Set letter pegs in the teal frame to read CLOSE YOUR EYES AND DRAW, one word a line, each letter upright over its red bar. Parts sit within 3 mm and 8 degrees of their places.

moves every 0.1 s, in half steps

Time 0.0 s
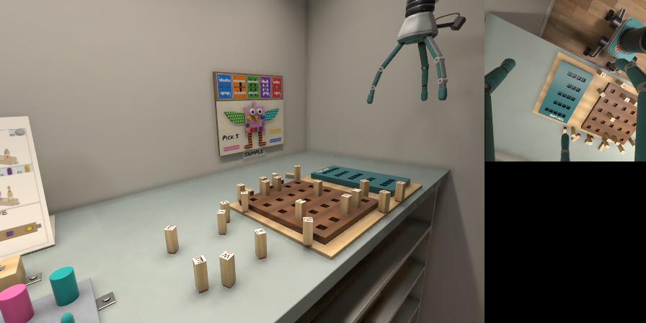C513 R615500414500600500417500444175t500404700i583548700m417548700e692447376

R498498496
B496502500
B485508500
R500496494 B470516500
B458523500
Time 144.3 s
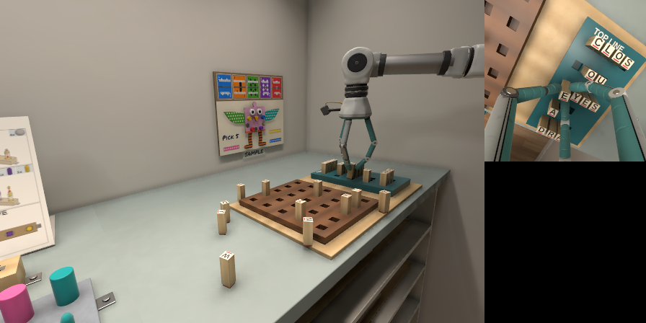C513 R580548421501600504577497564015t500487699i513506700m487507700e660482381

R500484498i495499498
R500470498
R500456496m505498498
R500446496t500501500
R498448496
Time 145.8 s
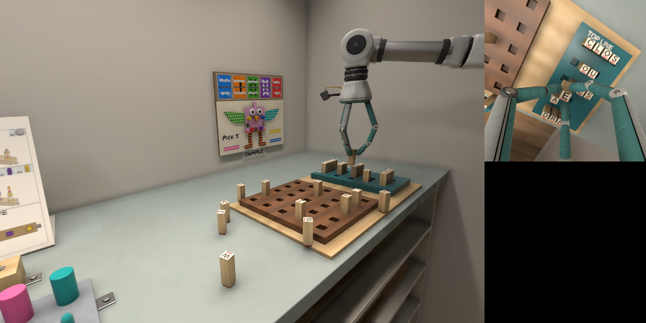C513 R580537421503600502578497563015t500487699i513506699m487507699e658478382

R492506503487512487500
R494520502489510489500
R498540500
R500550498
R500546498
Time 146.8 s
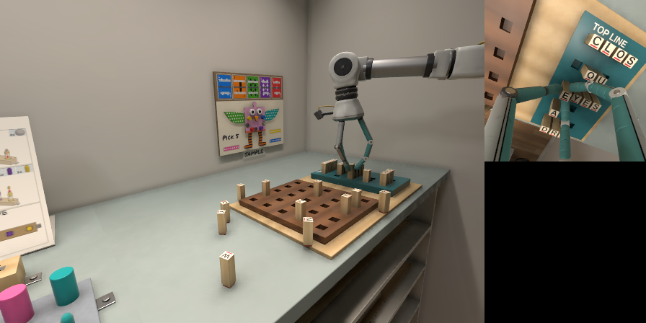C513 R580550422509599496581495559015t500487699i513506699m487507699e653481384

Ri494499499
Ri494499498m505499499
hold
hold
Ri497500499m503499499
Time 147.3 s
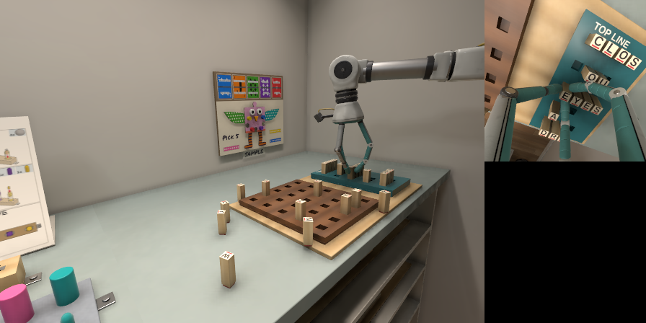C513 R580551422509600496581495559015t500487699i512507699m487507699e653482384

R498500498t500499500i501500500m501500500
Rm499500500
Rt500498500i502501500m499501500
Rt500497500m498501500
R500496496t500497500i503502500m498502500
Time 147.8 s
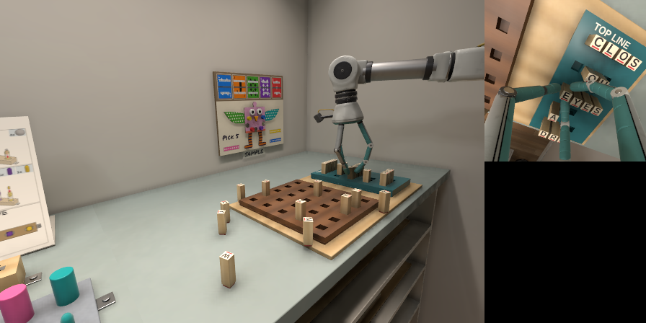C513 R580551422509600496581495559020t500484699i515508699m485508699e653482384

Rt500497500
Rm499501500
R500488496i501501500
R500470496t500499500
R493452484500506500500t500499501
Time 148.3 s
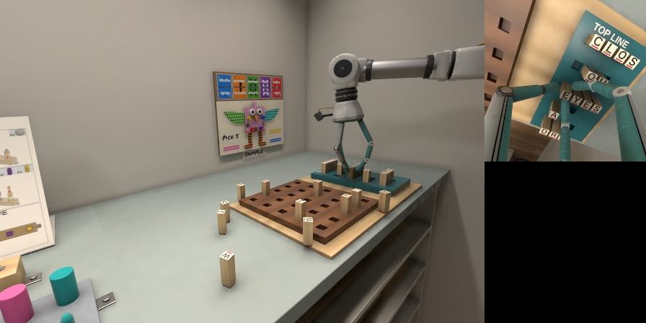C513 R580550422509600496581495559025t500482699i517509699m484509699e653482384

R475444462500518500500
R453450431502532502500
R432468401502548502500
R417484378502558504500e473496508
R410494364502564504500e469494508
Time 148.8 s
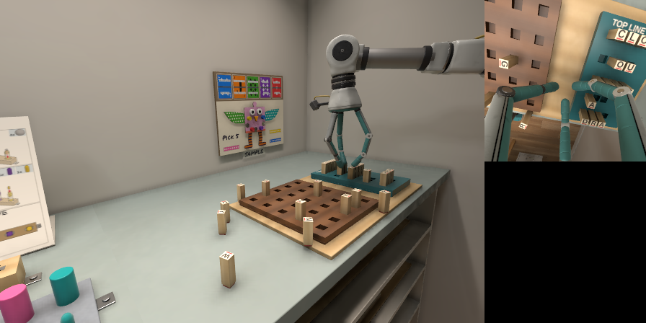C513 R569542406506600495594496535025t500481700i517509699m484509699e650480385

R407498358502568504500e455498511
R407496356504568504500e447498512
R407498356504568504500e435498513
R405496359504568504500
R405498359504568504500
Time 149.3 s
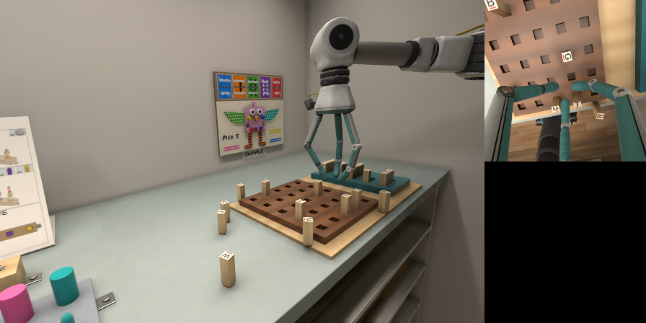C513 R549542378502600497599498488025t500481700i517509699m484509699e638478388

R407498358504570502500
R407502358504570502500
R407508358504568502500e375492497
R414514370504562502500e379490491
R430514393502552502500
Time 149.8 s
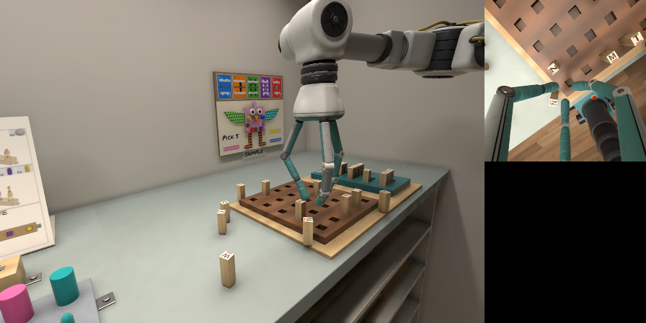C513 R531544351500600500584500445025t500481700i517509699m484509699e613476388

R450512423502538500500
hold
R489502481
hold
hold
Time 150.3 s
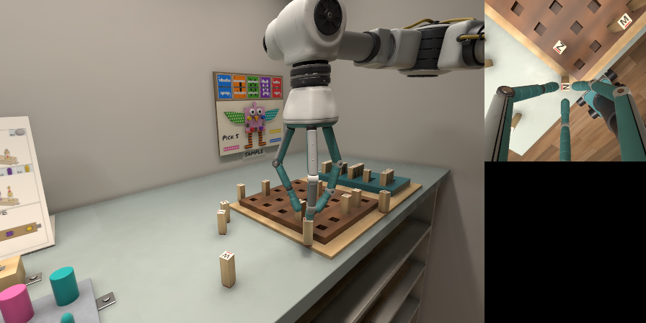C513 R526545344500600501576500435025t500481700i517509699m484509699e603475387

hold
R500520496
R500540496
R500550496
R500542498t500503500i498499500m502499500
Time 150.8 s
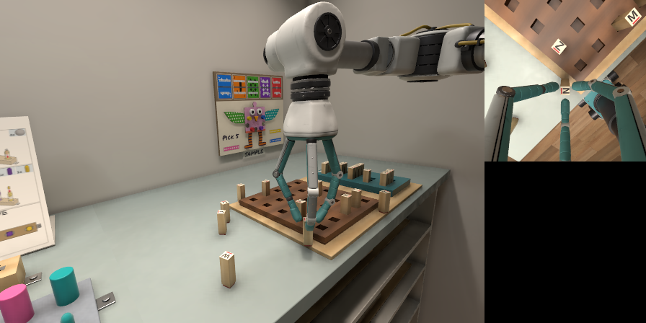C513 R526551344500600500576500435025t500481700i517509699m484509699e603478387

Rt500505500i496498500m504498500
Rt500505500i496498500
Rt500501500i499500500m501500500
Rt500504498i495497498m504497498
hold
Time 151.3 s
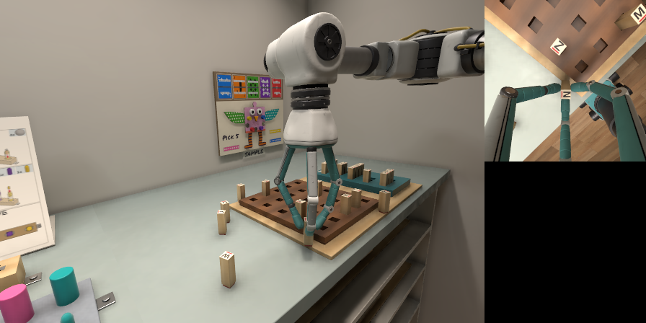C513 R526553344500600500576500435016t500486699i513508699m489507698e603480387

R500494498t500505499m505497499
R500476498i496496499
R502452502500496500500i496495499m502499500
R519420519500478500500
R541398541500458500500
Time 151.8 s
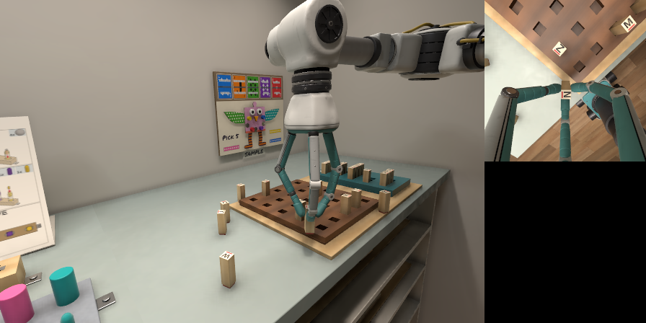C513 R527545346500600500580500440014t500487700i513508699m490506699e604477387

R567406571500430500500
R585432590500412500500
R596464603500398500500e635506506
R600484609500392500500e638514500
R602494609500390498500e632514492
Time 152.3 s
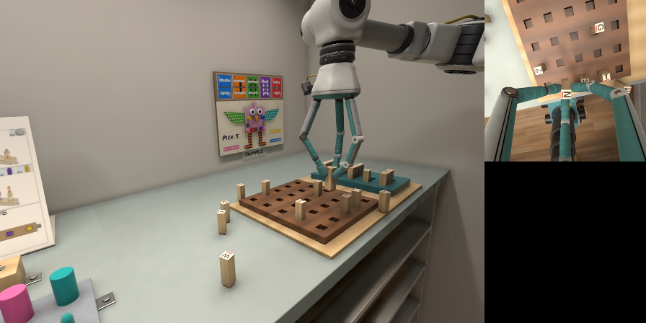C513 R545534365499600500600501498014t500487700i513508699m490506699e627474388

R602496609500390498500
R602496609502390498500
R602498607502390500500
R602498609502390500500
R600498609500390500500
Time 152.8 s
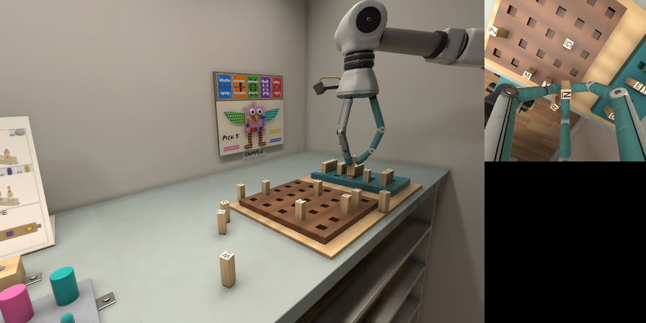C513 R566534387499600500573501568014t500487700i513508699m490506699e651478384

R602498609502390498500
R600500609502390498500
R600506607502392500500
R598512603500396500500e560508471
R583514586500412500500i496494498m502500499e546504476
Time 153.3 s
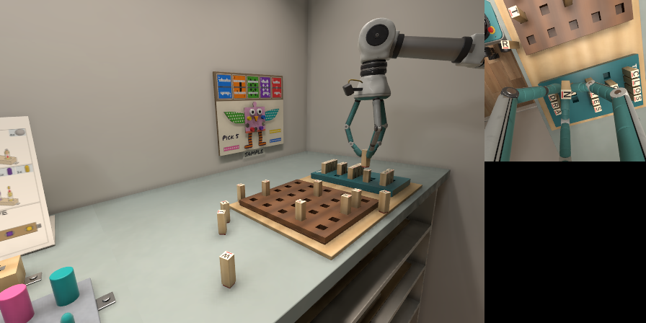C513 R586536409500600499508501600014t500487700i513508699m490506699e666481378

R561510564502432500500
R535506536502460500500
R515502515502480498500
hold
hold
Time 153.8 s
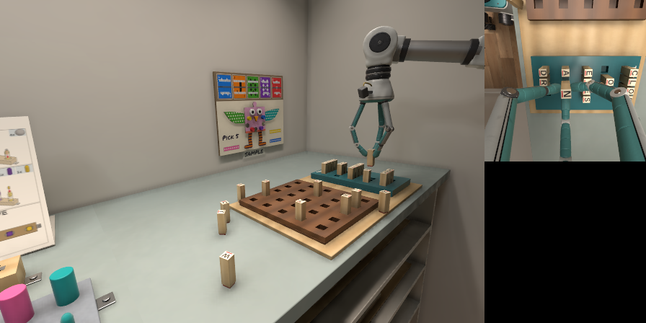C513 R592537416500600500485500599014t500487700i514507699m491506698e670481376

R498496496502500500500
hold
hold
hold
R502512498498506502500t500503499i496496498m501498499
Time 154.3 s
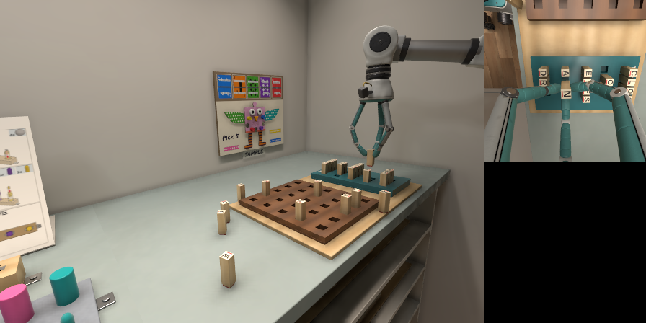C513 R592537416500600500485500599014t500487700i514507699m491506698e670481376

R502528498498510506500
R504542496498510506500
R502546496
R502540496
R500532498
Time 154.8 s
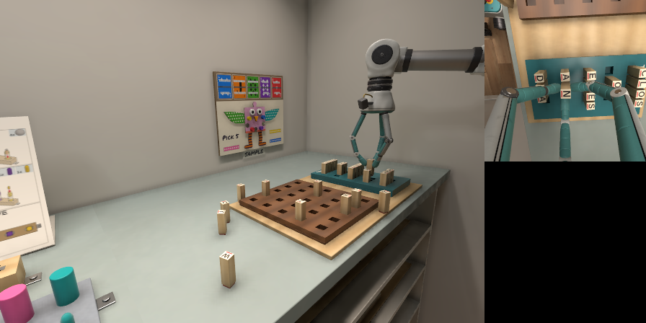C513 R593546416497600499490500599014t500486700i514507699m491505698e673483375

R500524498
R498520496
R498522496
R498524496
R500518498
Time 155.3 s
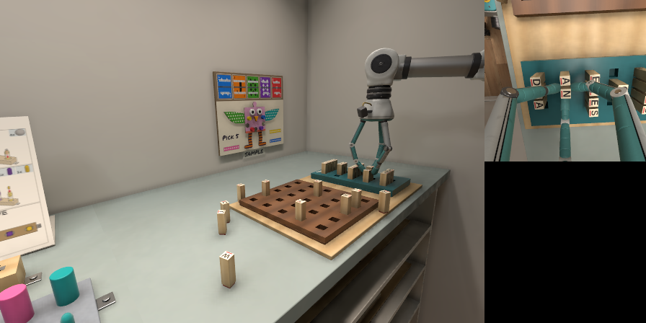C513 R592551416497600499489500599014t500486700i514507699m491505698e673485375

hold
Rm501500500
hold
hold
R500498496t500502499i498498499m500500499
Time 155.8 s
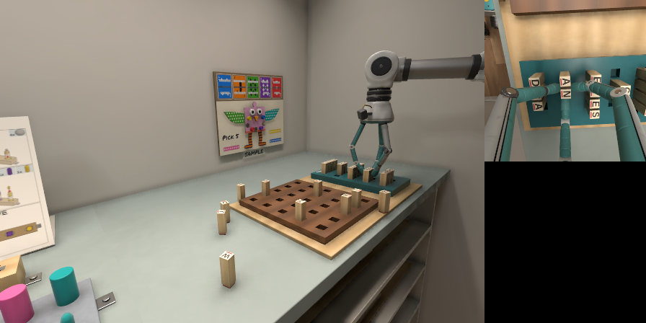C513 R593552416497600499489500599014t500486700i514508699m491506698e673485375

R500500496t500499500i500499500m500499500
Ri501500500m499500500
Rt500498500i501501500m498501500
Rt500498500i502501500m498502500
Rt500497500i503501500m497502500
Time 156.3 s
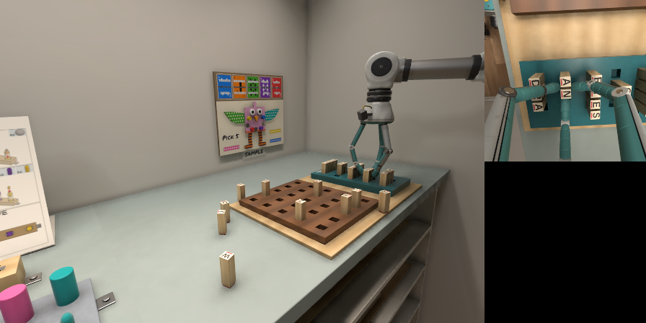C513 R593552416497600499489500599019t500484700i516509699m488507698e673485375

R498496498t500496500i502501500m497502501
Ri500501500m497502501
R498484498t500499500m497502501
R500466496
R494448494500502500500m498501501
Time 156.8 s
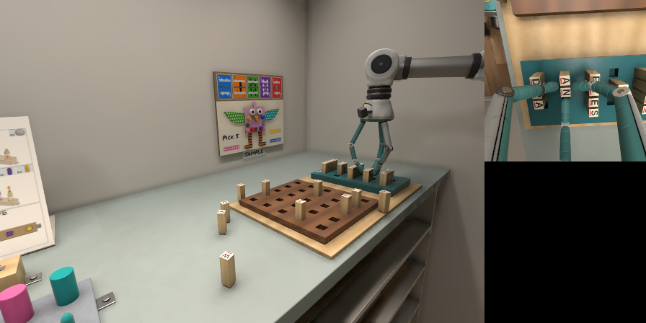C513 R593549416497600499490500599025t500481700i517510699m484509699e673485375

R483440489500506500500
R454450479500514498500
R417466464500526498500e444486530
R382484449500536498500
R359494440500542498500
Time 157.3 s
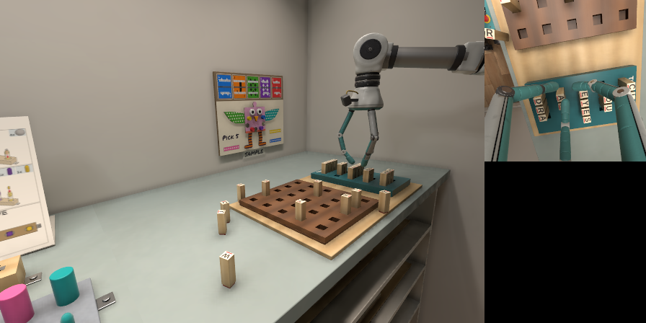C513 R579542411498600500504500600026t500481700i516510699m483510700e665482379

R349496435500546500500
R345498433500548500500
R345498433500550500500
R345498433500548500500e364490526
R345498433500548500500
